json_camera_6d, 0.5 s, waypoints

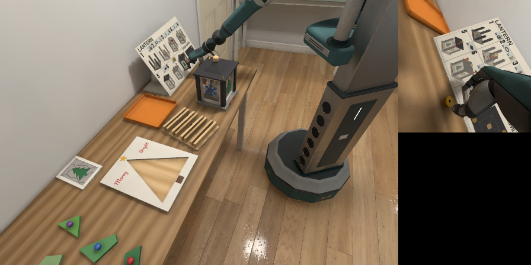R -28 -393 1309, -9 46 89, -100 -3 -9, 24, tips 15 20 124, 15 74 125, 6 43 74. Base. Camera 1567, -9 -67 -74
{"arm": {"position": [-0.028, -0.393, 1.309], "rotation": [0.017, 0.890, -0.456, -0.995, -0.028, -0.092], "gripper": 0.024, "thumb": [0.015, 0.020, 0.124], "index": [0.015, 0.074, 0.125], "middle": [0.006, 0.043, 0.074]}, "base": [0.000, 0.000, 0.000]}

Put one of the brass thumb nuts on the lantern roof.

{"arm": {"position": [-0.025, -0.364, 1.342], "rotation": [0.017, 0.890, -0.456, -0.996, -0.027, -0.090], "gripper": 0.024, "thumb": [0.015, 0.019, 0.124], "index": [0.015, 0.074, 0.125], "middle": [0.006, 0.044, 0.074]}, "base": [0.000, 0.000, 0.000]}
